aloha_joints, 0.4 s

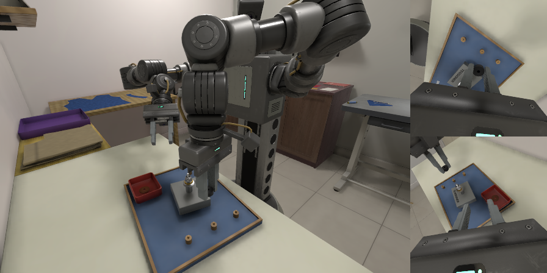R joints 89 14 -78 107 -57 -28 -62, 561 98 135, 47 65 -60, 81 -59 0, 40. L joints 121 31 -127 82 -74 29 55, 593 334 108, 0 0 -100, 99 15 0, 23. Torso joints 578. Camera 816 581 388, -60 -68 -42, -74 67 -3
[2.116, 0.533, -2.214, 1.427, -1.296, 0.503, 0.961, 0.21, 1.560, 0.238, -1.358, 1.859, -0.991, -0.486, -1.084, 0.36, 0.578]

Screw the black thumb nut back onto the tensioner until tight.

[2.137, 0.476, -2.178, 1.483, -1.295, 0.524, 1.810, 0.14, 1.559, 0.238, -1.358, 1.860, -0.990, -0.487, -1.085, 0.36, 0.579]
